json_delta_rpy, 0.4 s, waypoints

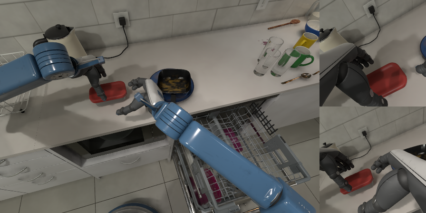R 580 262 1023, -21 79 -57, 97 25 -1, 118, tips 22 -3 177, 34 136 178, 9 136 178, -14 57 94, -31 55 84. L 592 412 1008, 11 -13 -99, -71 -70 1, 118, tips 22 4 177, 30 -135 178, 6 -136 178, -18 -137 173, -40 -141 149. Camera 310 -47 1533, 49 28 -83, 50 -87 0

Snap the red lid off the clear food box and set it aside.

{"right": {"position": {"x": 0.1, "y": 0.3, "z": -0.3}, "grip": 0.86, "thumb": {"thumb_x": 0.1, "thumb_y": 0.4, "thumb_z": 0.0}, "index": {"index_x": 0.0, "index_y": 0.9, "index_z": -0.3}, "middle": {"middle_x": 0.0, "middle_y": -0.1, "middle_z": 0.0}, "ring": {"ring_x": -0.1, "ring_y": 0.2, "ring_z": -0.4}, "little": {"little_x": 0.4, "little_y": 0.0, "little_z": 0.0}}, "left": {"position": {"x": 11.8, "y": -4.5, "z": -34.0}, "rotation": {"roll": 0.0, "pitch": -0.2, "yaw": 0.1}, "grip": 0.77, "thumb": {"thumb_x": 0.1, "thumb_y": -6.3, "thumb_z": 0.0}, "index": {"index_x": 0.0, "index_y": 7.6, "index_z": 0.0}, "middle": {"middle_x": 0.0, "middle_y": 7.6, "middle_z": 0.0}, "ring": {"ring_x": 0.0, "ring_y": 7.7, "ring_z": 0.0}, "little": {"little_x": 1.0, "little_y": 4.5, "little_z": 1.8}}}
